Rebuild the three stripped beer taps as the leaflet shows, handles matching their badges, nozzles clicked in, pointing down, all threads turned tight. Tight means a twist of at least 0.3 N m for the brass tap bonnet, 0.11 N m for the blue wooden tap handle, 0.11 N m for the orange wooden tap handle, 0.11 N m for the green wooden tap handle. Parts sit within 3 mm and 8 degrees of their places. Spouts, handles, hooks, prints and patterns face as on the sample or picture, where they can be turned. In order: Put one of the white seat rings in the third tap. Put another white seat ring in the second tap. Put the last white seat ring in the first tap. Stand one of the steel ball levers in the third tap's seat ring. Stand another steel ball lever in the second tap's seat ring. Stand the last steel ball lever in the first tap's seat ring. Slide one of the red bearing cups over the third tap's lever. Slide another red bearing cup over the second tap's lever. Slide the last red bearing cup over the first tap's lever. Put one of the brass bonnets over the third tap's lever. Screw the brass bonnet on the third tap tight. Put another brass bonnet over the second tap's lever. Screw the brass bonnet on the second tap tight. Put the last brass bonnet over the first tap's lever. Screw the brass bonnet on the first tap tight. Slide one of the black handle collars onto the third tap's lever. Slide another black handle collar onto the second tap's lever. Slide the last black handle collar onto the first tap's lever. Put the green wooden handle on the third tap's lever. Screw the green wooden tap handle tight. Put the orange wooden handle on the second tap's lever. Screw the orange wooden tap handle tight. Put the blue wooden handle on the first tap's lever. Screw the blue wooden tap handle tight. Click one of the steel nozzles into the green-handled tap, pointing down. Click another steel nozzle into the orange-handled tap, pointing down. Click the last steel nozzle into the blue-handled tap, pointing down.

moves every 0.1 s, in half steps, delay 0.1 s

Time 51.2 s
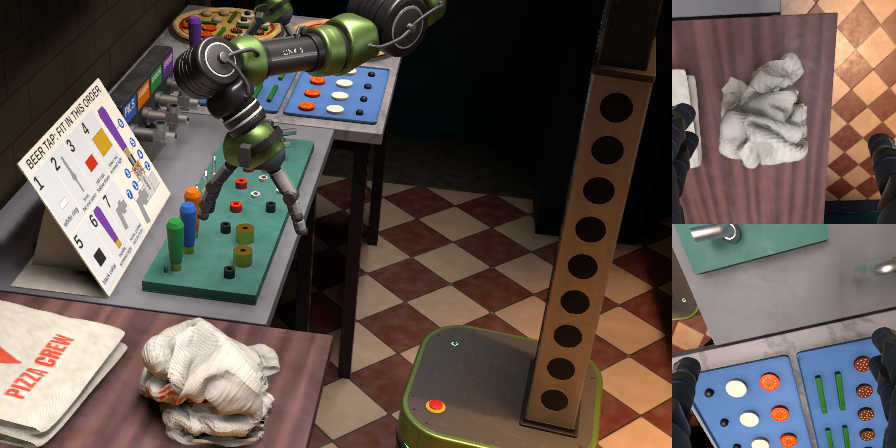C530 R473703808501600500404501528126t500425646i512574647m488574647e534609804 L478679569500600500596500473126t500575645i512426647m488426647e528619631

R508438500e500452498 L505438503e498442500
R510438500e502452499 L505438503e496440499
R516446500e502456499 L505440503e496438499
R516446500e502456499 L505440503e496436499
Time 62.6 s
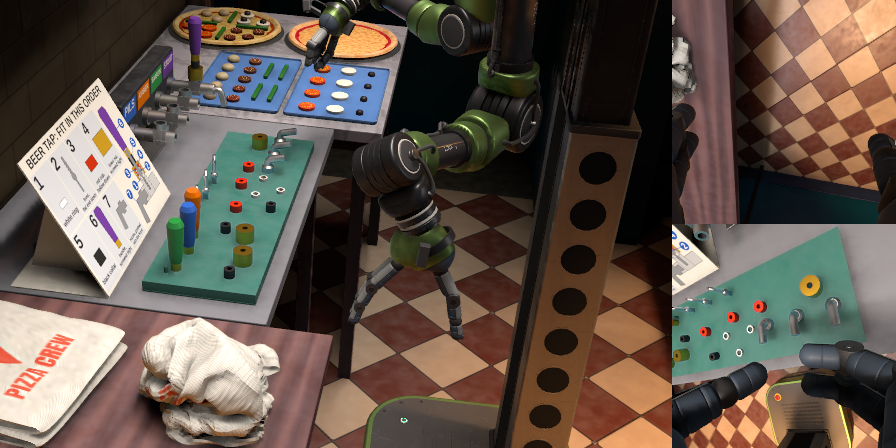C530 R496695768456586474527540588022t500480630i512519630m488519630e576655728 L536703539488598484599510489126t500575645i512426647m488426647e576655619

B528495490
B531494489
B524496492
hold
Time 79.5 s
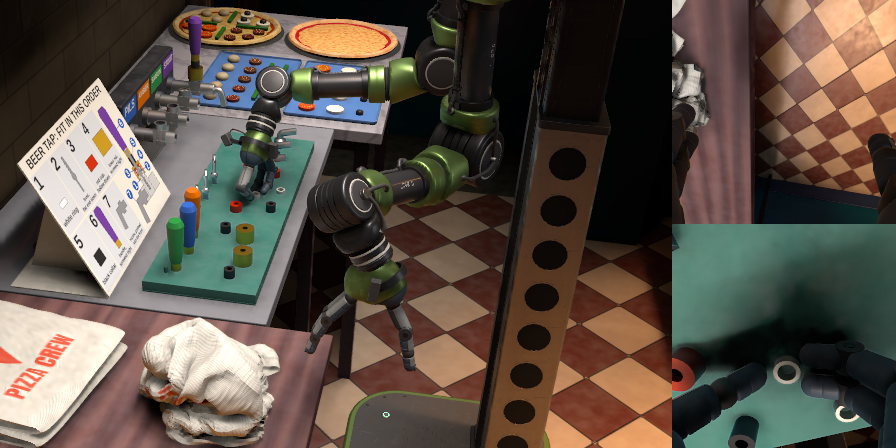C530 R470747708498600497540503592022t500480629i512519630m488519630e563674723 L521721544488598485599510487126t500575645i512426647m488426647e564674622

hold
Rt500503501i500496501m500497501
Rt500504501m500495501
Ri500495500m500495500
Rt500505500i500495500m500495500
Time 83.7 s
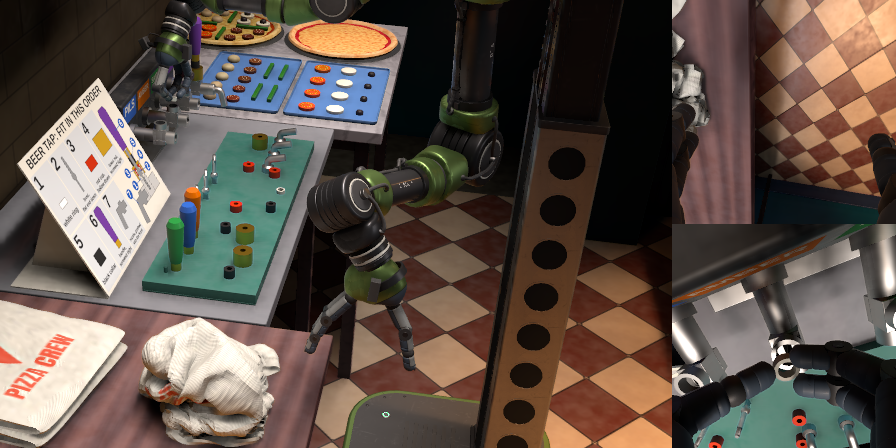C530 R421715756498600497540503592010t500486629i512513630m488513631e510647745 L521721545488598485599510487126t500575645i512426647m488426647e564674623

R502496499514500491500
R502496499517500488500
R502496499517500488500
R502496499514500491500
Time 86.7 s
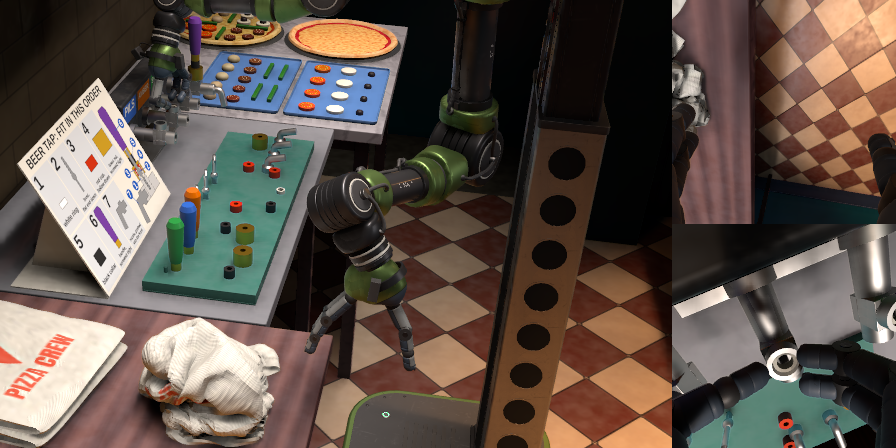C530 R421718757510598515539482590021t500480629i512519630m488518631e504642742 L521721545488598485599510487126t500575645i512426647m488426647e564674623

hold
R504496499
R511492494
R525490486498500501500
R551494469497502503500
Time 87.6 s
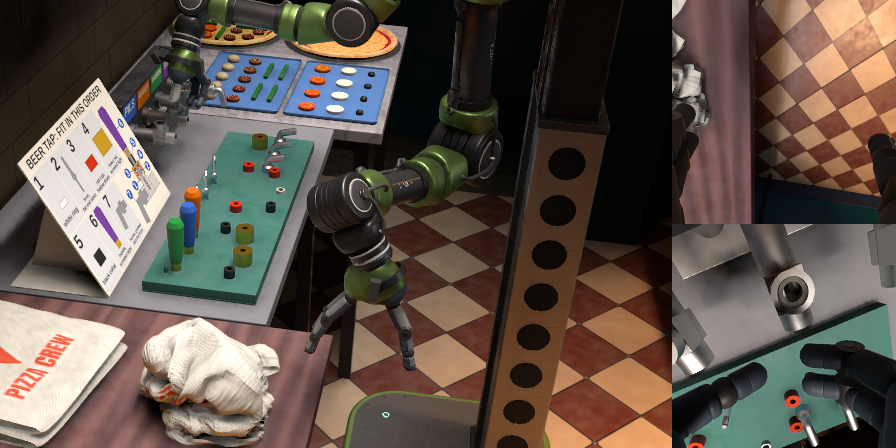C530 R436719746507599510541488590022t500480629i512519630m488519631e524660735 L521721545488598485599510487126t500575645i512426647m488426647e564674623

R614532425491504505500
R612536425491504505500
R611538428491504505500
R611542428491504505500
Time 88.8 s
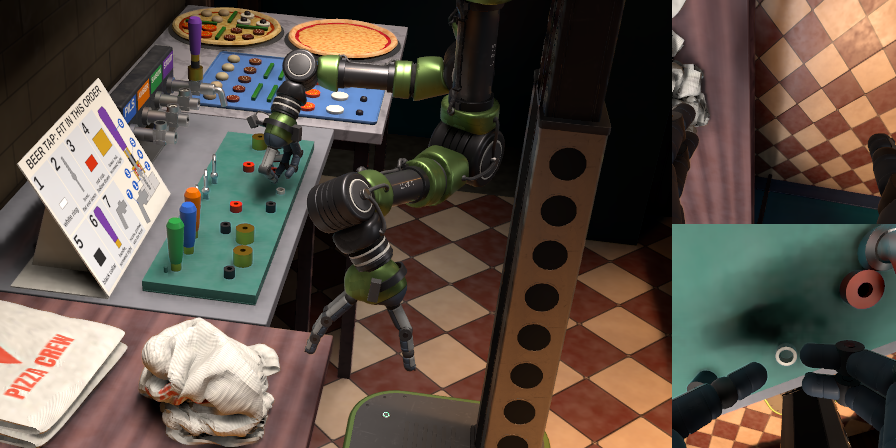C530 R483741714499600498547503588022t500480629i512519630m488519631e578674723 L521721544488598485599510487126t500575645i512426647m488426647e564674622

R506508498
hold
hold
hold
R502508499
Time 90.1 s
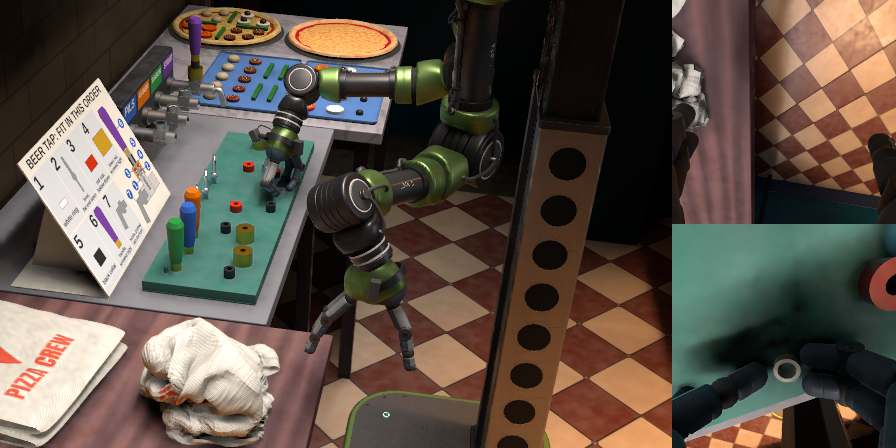C530 R484747714498600497547503588022t500480629i512519630m488519630e577674723 L521721544488598485599510487126t500575645i512426647m488426647e564674622

Rt500504500i500495500m500495500
hold
hold
R503502501t500504501i500495500m500495500
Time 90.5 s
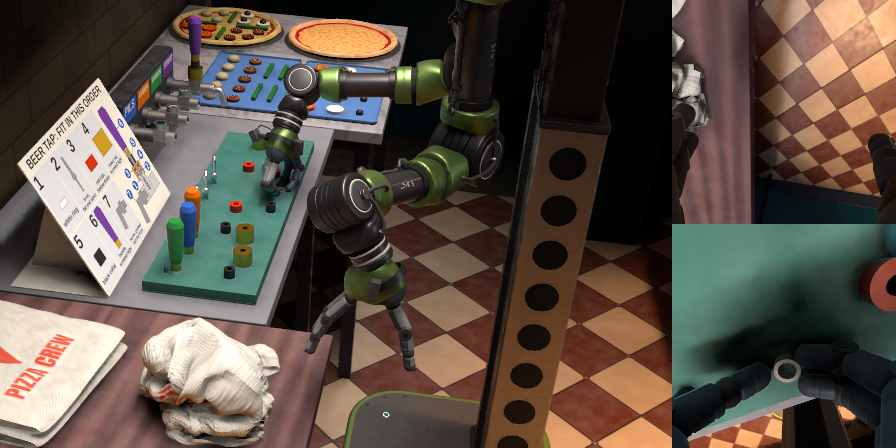C530 R484747714498600497547503588014t500484629i512515630m488515630e577674723 L521722544488598485599510487126t500575645i512426647m488426647e564674622

Rt500504501i500495500m500495500
Rt500504501
Rt500499500i500500499m500500499
R503504503500500500500t500500499i500500499m500500499
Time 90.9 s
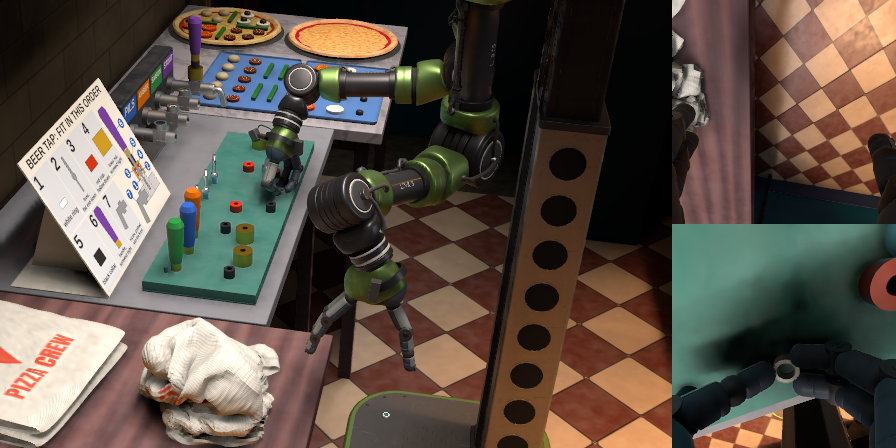C530 R484747714498600497547503588010t500486630i512512631m488513631e577674723 L521722544488598485599510487126t500575645i512426647m488426647e564674622

R503498503
R501484502
R487462504
R465440509
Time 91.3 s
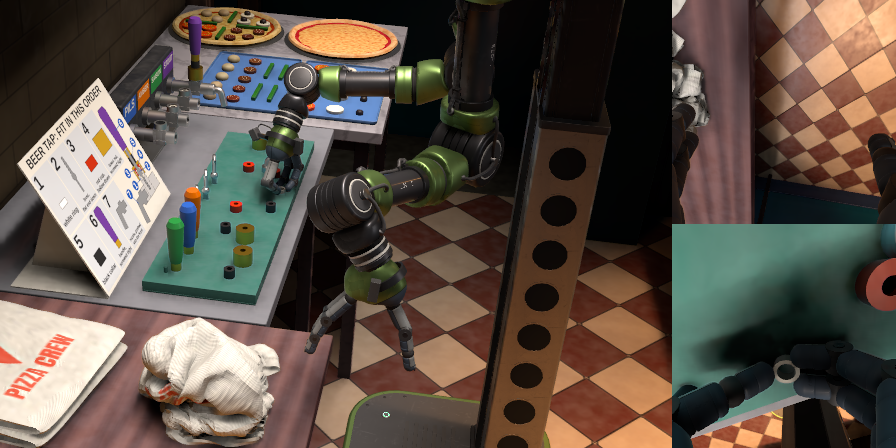C530 R483745714498600497547503588011t500485629i512513630m488513630e577674723 L521721545488598485599510487126t500575645i512426647m488426647e564674622

R437428519
R414424526
R398428529
R389434532
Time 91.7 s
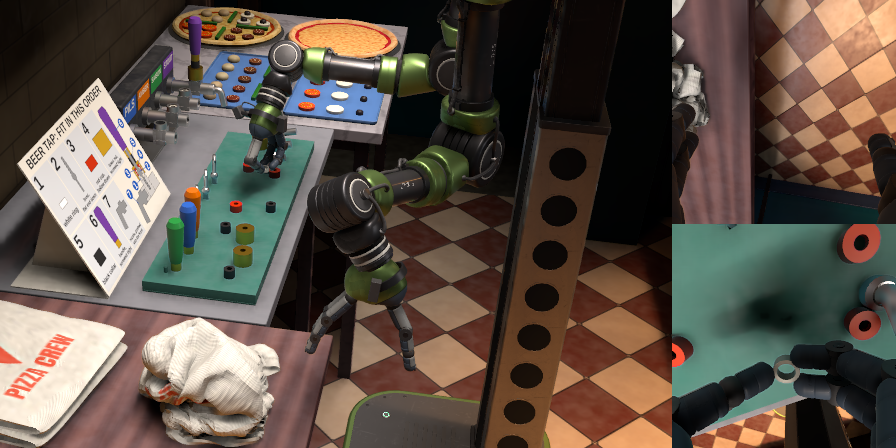C530 R470733718498600497547503588011t500485629i512513630m488513630e565674724 L521721544488598485599510487126t500575645i512426647m488426647e564674622

R385440534
R383444534
R381448535
R381452535
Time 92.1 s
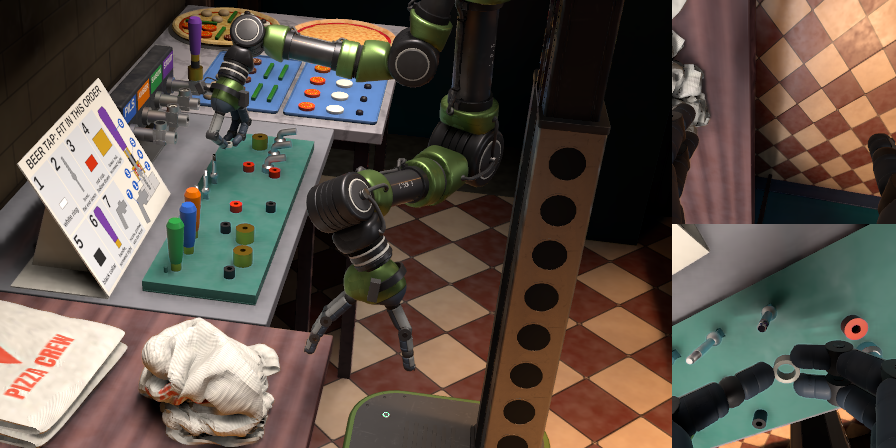C530 R450723724499600497547503588011t500485629i512513630m488513630e544670728 L521721545488598485599510487126t500575645i512426647m488426647e564674623

R381454535
R383458534
R390464532
R404472527
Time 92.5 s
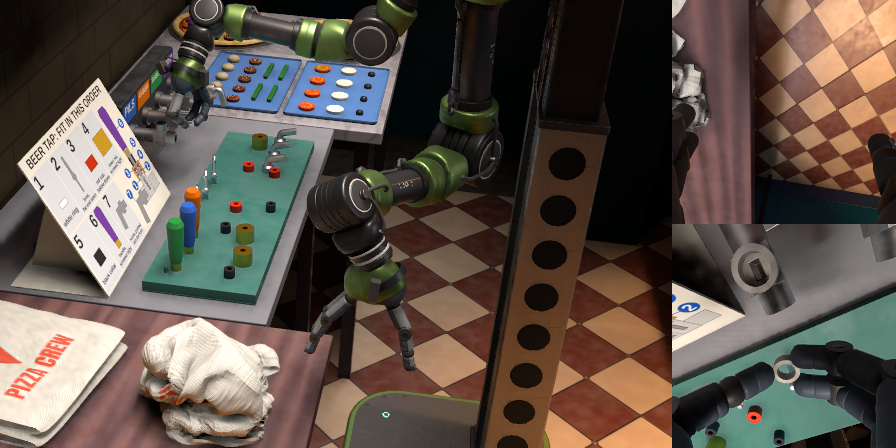C530 R429716730499600497547503588011t500485629i512513630m488513630e523660732 L521721545488598485599510487126t500575645i512426647m488426647e564674623

R427482522
R452492514
R475498508
hold
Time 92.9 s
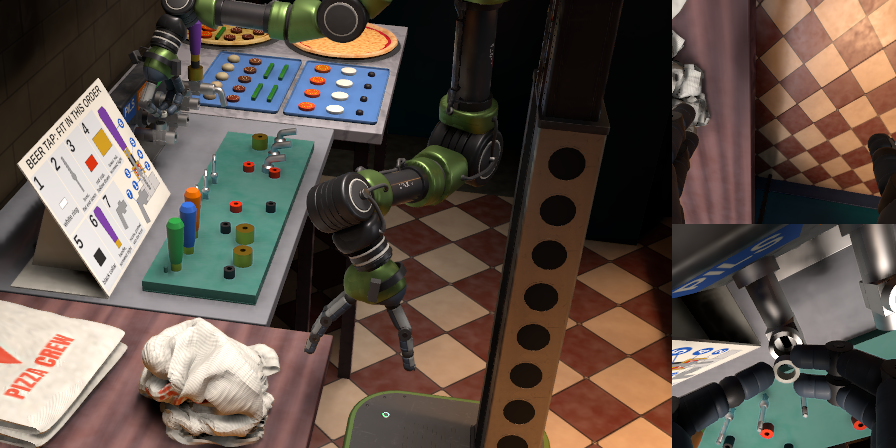C530 R418714732499600497547503588011t500485629i512513630m488513630e512652734 L521721545488598485599510487126t500575645i512426647m488426647e564674623

hold
hold
R501506502
R501514502
R501520502498500501500
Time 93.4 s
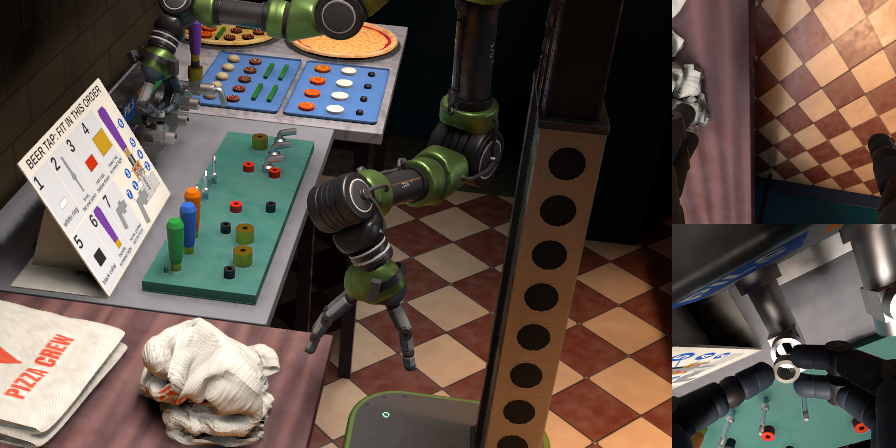C530 R418715733498600497547503588011t500485629i512513630m488513630e512651734 L521721545488598485599510487126t500575645i512426647m488426647e564674623

R503520501
R503514501
R504510501
hold
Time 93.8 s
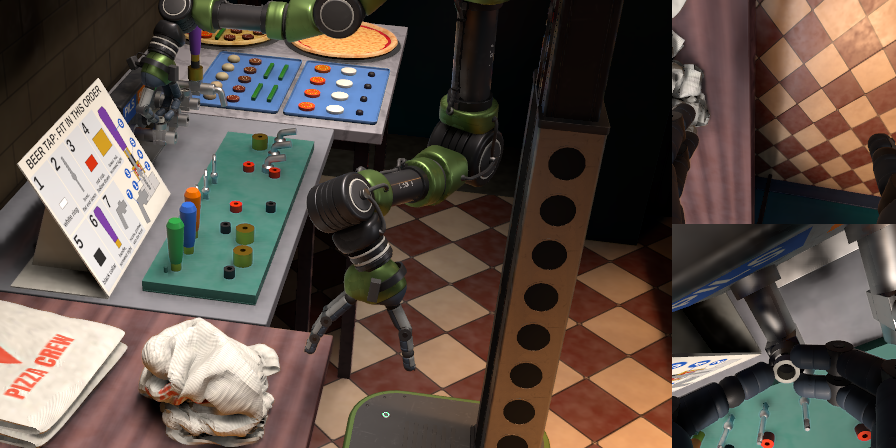C530 R418718733498600496547504588011t500485629i512513630m488513630e511651735 L521721545488598485599510487126t500575645i512426647m488426647e564674623

hold
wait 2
R502498499
Rt500499500i500501500m500501500
Rt500498500i500503500m500502500
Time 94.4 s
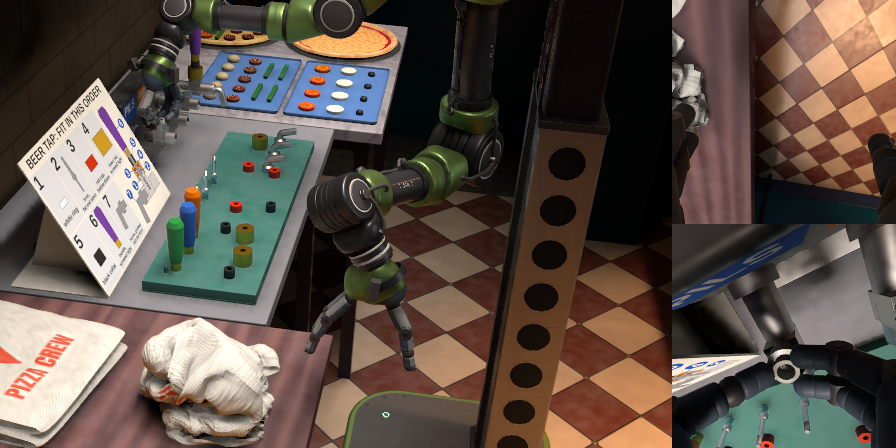C530 R418719733498600496547504588011t500485629i512513630m488513630e511651735 L521721545488598485599510487126t500575645i512426647m488426647e564674623

Rt500497500i500503500m500503500
hold
Rt500499500
hold
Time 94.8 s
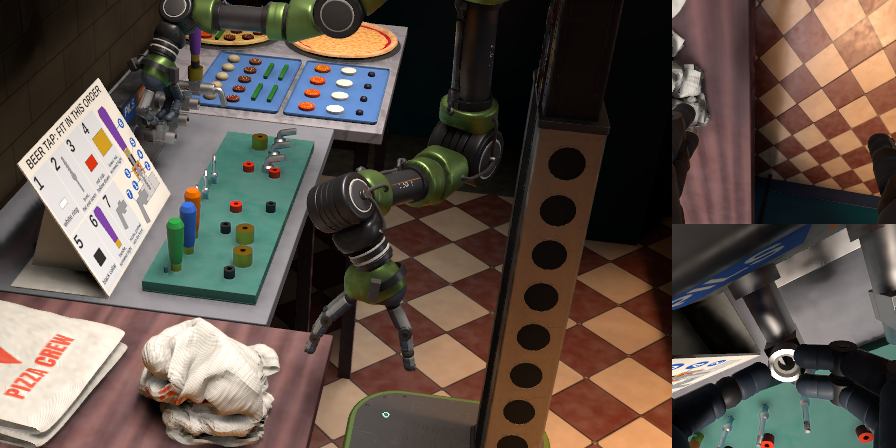C530 R418719733498600496547504588016t500482629i512515630m488516630e511651735 L521721544488598485599510487126t500575645i512426647m488426647e564674623

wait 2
R504494501
R512486498
R522472497i500502500m500501500
R531454492t500499500
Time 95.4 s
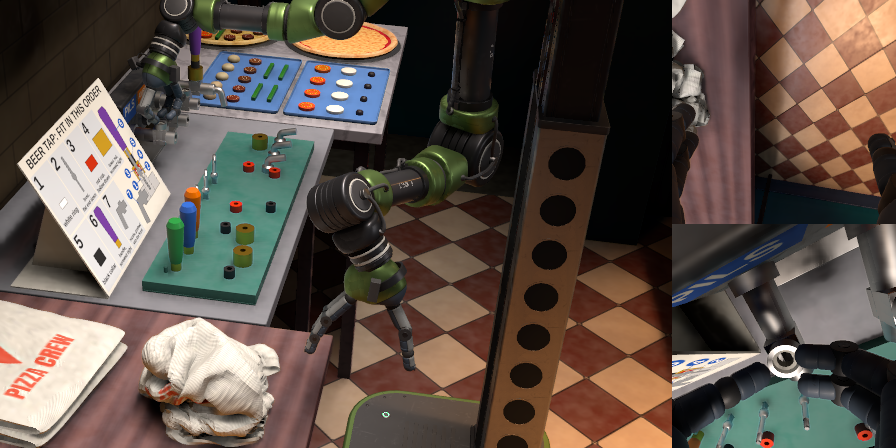C530 R419717733498600496547504588017t500482629i512516630m488516630e513652734 L521721545488598485599510487126t500575645i512426647m488426647e564674623

R538440488
R531446486
R523464488
hold
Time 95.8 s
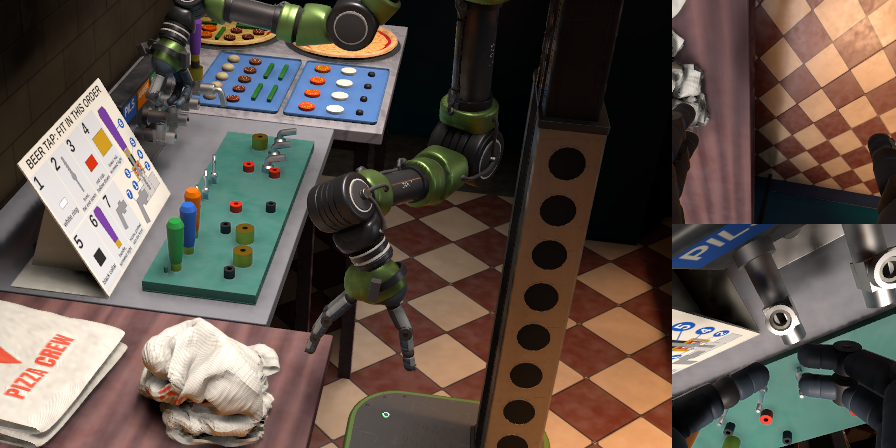C530 R424708730498600496547504588019t500481629i512518630m488517630e519657733 L521721544488598485599510487126t500575645i512426647m488426647e564674623

R506492498
hold
hold
hold
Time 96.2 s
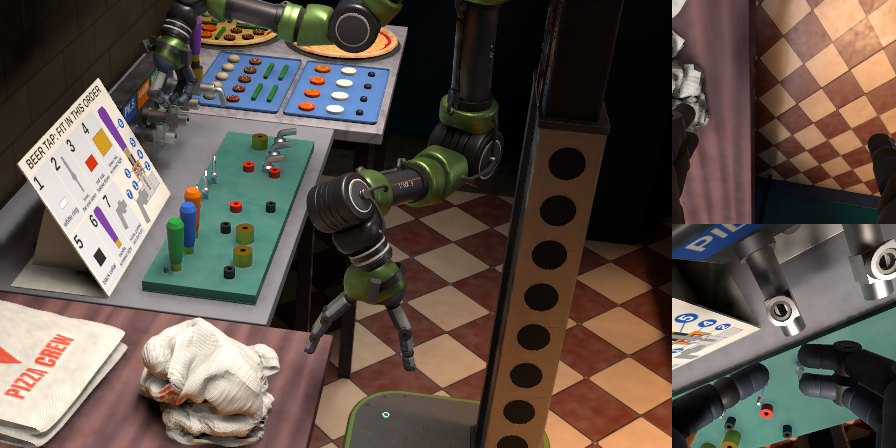C530 R425707730498600496547504588019t500481629i512518630m488517630e519657733 L521721545488598485599510487126t500575645i512426647m488426647e564674623

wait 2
R502500499t500498503i500502503m500503503
Rt500486512i500514511m500514511
Rt500465519i500534518m500535518
Rt500452514i500544514m500544514
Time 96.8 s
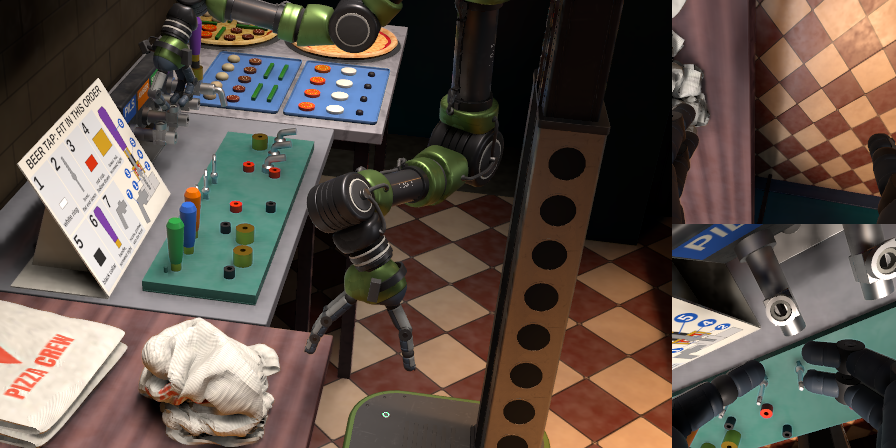C530 R425707730498600496547504588045t500468640i512530641m488530641e519657733 L521721545488598485599510487126t500575645i512426647m488426647e564674623

Rt500458505i500540506m500540506
Rt500475499
Rt500488498i500515498m500515498
hold
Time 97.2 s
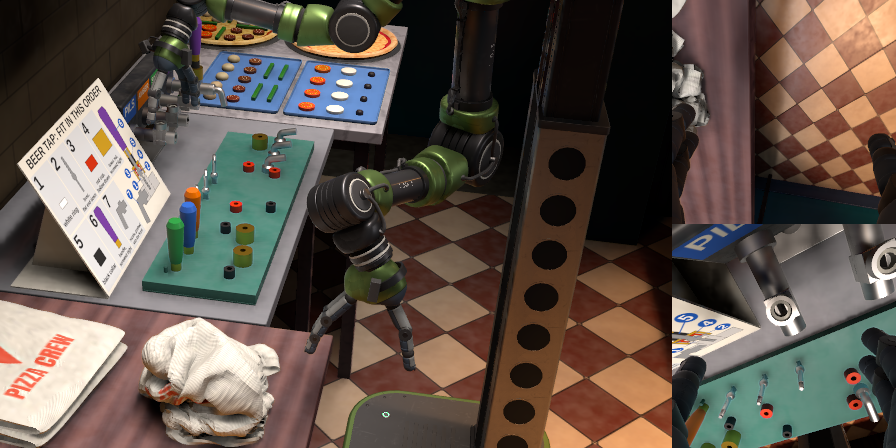C530 R425707730498600496547504588126t500427646i512570647m488570647e519657733 L521721545488598485599510487126t500575645i512426647m488426647e564674623

hold
R504498501t500509500i500490500m500490500
R506498500t500512500i500488500m500488500
R514498498t500511500i500489500m500489500
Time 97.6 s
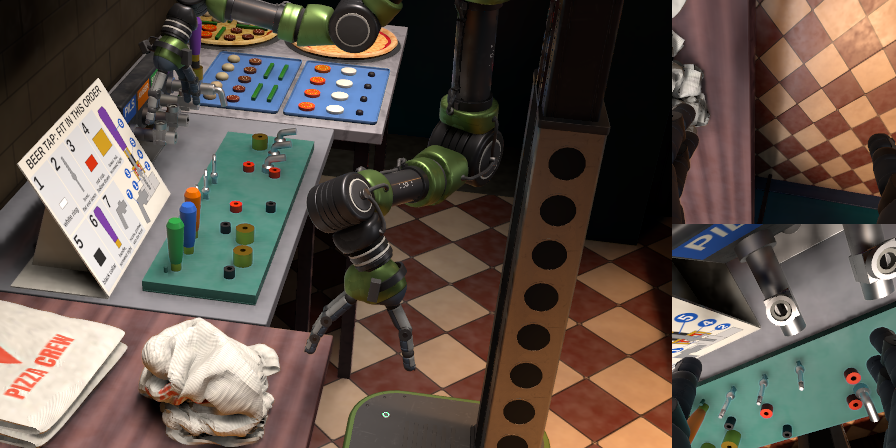C530 R425707730498600496547504588116t500432646i512566647m488565647e519657733 L521721545488598485599510487126t500575645i512426647m488426647e564674623

R520500496t500510499i500490499m500490499
R528502495t500511500i500489500m500489500
R534502493500502500500t500511500i500489500m500489500
R539504491502502499500t500511500i500488500m500488500
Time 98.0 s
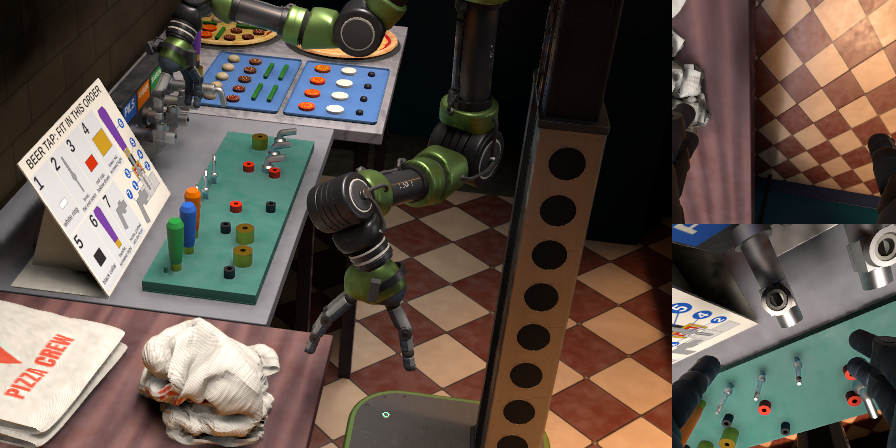C530 R429708729498600496547504588092t500445646i512553647m488553647e523660732 L521721544488598485599510487126t500575645i512426647m488426647e564674623

R544508488502504499500t500511500i500489500m500488500
R548512484502504499500t500511500i500489500m500488500
R551516481502506499500t500511500i500488500m500488500
R550522479502506499500t500511500i500488500m500488500
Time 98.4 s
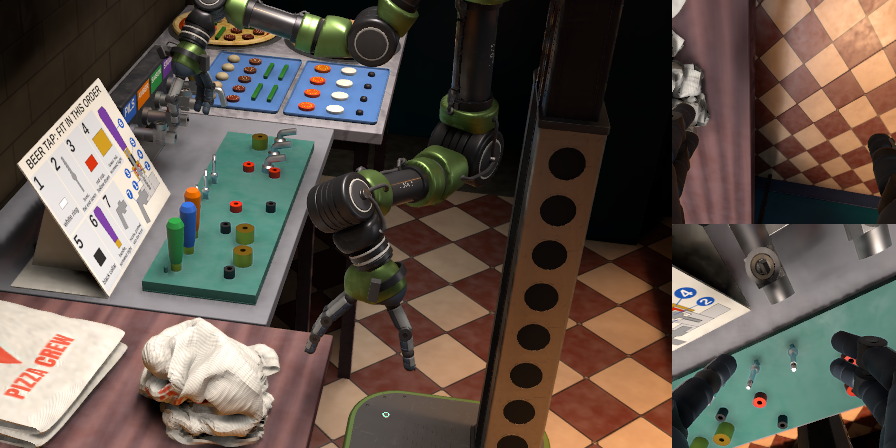C530 R436710727498600498550503587066t500457646i512541647m488540647e531664730 L521721545488598485599510487126t500575645i512426647m488426647e564674623

R548524478502506499500t500512500i500488500m500488500
R542526480501506497500t500512500i500488500m500488500
R536526482501506497500t500512500i500488500m500488500
R529528486t500506500i500496500m500497500
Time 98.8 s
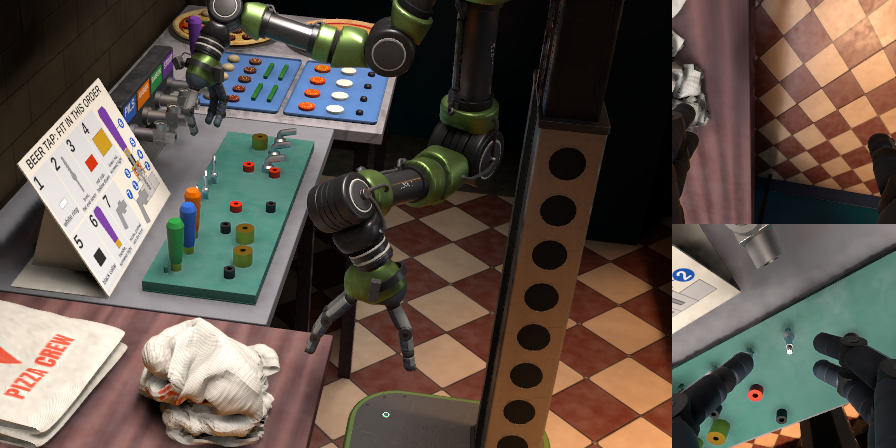C530 R444714723499600499553501585039t500471646i512527647m488526647e539668728 L521721544488598485599510487126t500575645i512426647m488426647e564674623

R525528487502504499500t500503499i500498499m500498499
R518526490t500504500i500496500m500496500
R515524493502502499500t500502500i500498500m500498500
R509520495t500502500
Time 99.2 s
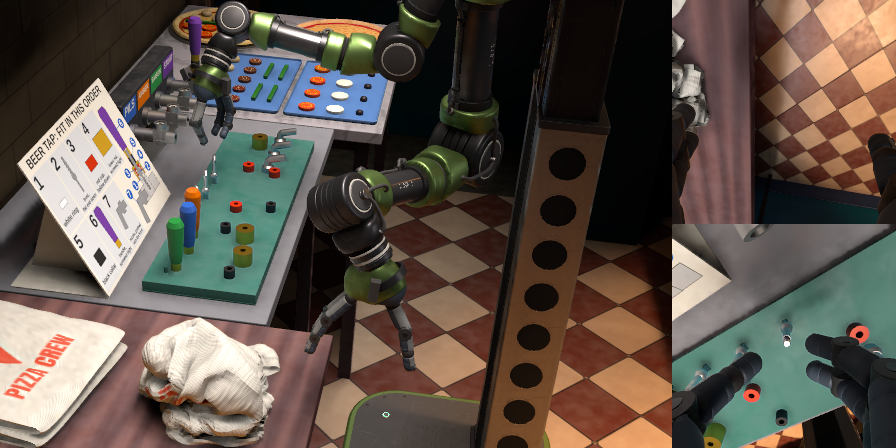C530 R447719721500600500554500584030t500476646i512523647m488522647e542669727 L521721544488598485599510487126t500575645i512426647m488426647e564674623

R508516498t500503500i500497500m500497500
R504512499t500502500i500499500m500499500
Ri500499500m500499500
Rt500502500i500499500m500499500
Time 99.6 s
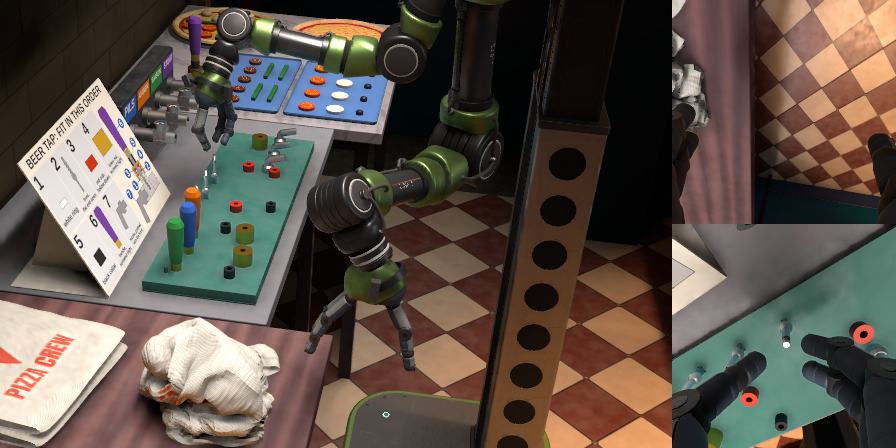C530 R448722721500600500555500584026t500478646i512521647m488521647e543669726 L521721544488598485599510487126t500575645i512426647m488426647e564674623

R503500501
hold
Ri500499500m500499500
hold
R502502499
R502512499
R503528501500502500500
